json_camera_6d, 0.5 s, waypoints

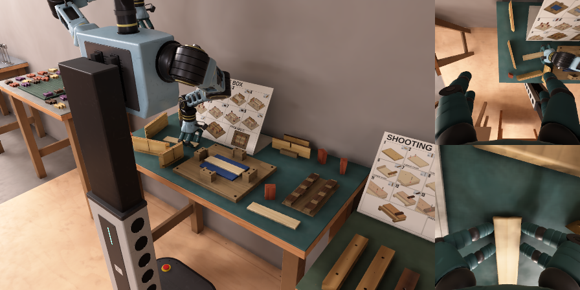R -120 3 1608, 4 88 48, -46 44 -77, 36, tips 19 -26 110, 19 26 111, -19 26 111, -19 -26 111. L -337 -480 1543, 4 87 49, 76 29 -58, 112, tips 19 66 131, 19 -66 131, -19 -66 131, -19 66 131. Base. Camera 781, -4 -87 -49
{"right": {"position": [-0.120, 0.003, 1.608], "rotation": [0.887, 0.194, -0.419, -0.460, 0.442, -0.770], "gripper": 0.036, "thumb": [0.019, -0.026, 0.110], "index": [0.019, 0.026, 0.111], "middle": [-0.019, 0.026, 0.111], "ring": [-0.019, -0.026, 0.111]}, "left": {"position": [-0.337, -0.480, 1.543], "rotation": [0.648, -0.392, 0.653, 0.761, 0.290, -0.580], "gripper": 0.112, "thumb": [0.019, 0.066, 0.131], "index": [0.019, -0.066, 0.131], "middle": [-0.019, -0.066, 0.131], "ring": [-0.019, 0.066, 0.131]}, "base": [0.000, 0.000, 0.000]}

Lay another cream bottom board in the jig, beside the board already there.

{"right": {"position": [-0.120, 0.006, 1.610], "rotation": [0.884, 0.199, -0.423, -0.466, 0.442, -0.767], "gripper": 0.028, "thumb": [0.019, -0.023, 0.109], "index": [0.019, 0.021, 0.108], "middle": [-0.019, 0.021, 0.108], "ring": [-0.019, -0.021, 0.108]}, "left": {"position": [-0.337, -0.480, 1.543], "rotation": [0.648, -0.393, 0.653, 0.761, 0.291, -0.580], "gripper": 0.112, "thumb": [0.019, 0.066, 0.131], "index": [0.019, -0.066, 0.131], "middle": [-0.019, -0.066, 0.131], "ring": [-0.019, 0.066, 0.131]}, "base": [0.000, 0.000, 0.000]}
